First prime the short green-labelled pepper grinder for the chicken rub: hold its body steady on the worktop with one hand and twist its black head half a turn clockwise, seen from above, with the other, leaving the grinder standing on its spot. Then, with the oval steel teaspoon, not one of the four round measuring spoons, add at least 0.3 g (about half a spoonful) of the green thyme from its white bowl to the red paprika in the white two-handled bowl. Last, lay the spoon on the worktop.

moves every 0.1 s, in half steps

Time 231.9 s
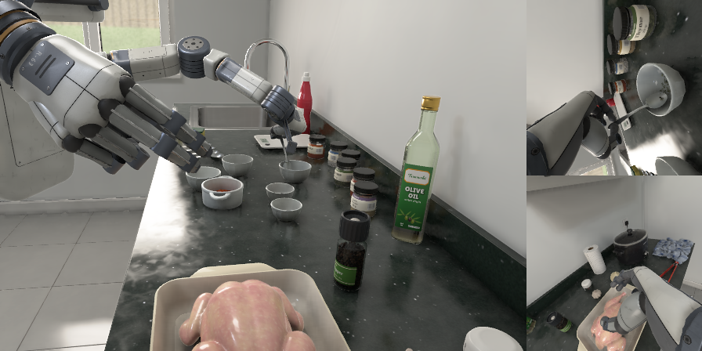C521 R482527339565565539552500415059t514510624i524583626m507583625r490540566l479539559e374522333 L515572517461560570413500451000t517462606i519444607m506456567r490458559l478459554e459520507

L486512500482498490500
L488512500478500488500
L490516500476500486500
L490518500476500484500
L494518500476500484500
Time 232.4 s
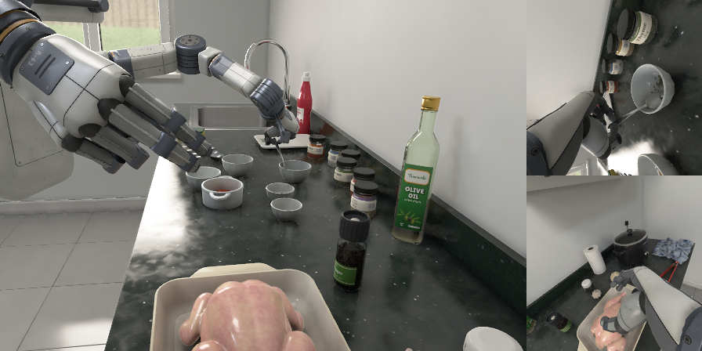C521 R481527340565565539552500415059t514510624i524583626m507583625r490540566l479539559e374522333 L512577516469577555413500451000t517462606i519444607m506456567r490458559l478459554e454519518

L500518498478498486500
L504518500480498488500
L506516500482500490500
L508514502486500490500
L510512502488500490500
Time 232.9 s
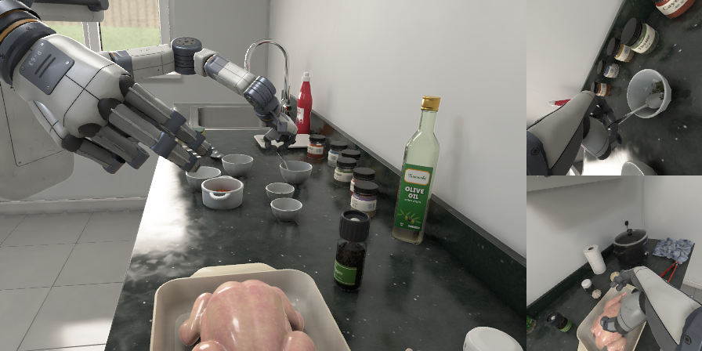C521 R481527340565565539552500415059t514510624i524583626m507583625r490540566l479539559e374522333 L513581516478589540414501450000t517462606i519444607m506456567r490458559l478459554e451521525

L512510504488500492500
L512510506490500494500
L508508506490500492500
L506506506486500490500
L502506506482500490500
